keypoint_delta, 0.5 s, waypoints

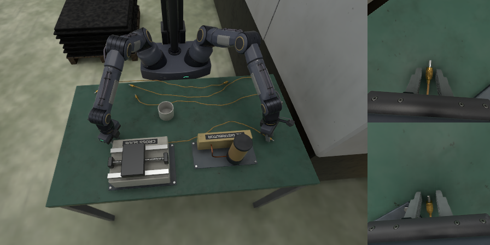R -349 923 447, 0 100 0, 37 0 93, 28. L 449 920 466, 27 94 -21, -61 0 -79, 28. Base. Camera 1785, 0 86 52, 100 0 0

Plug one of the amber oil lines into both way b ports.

R500500500511499526490499474 L498500500517500519487500480
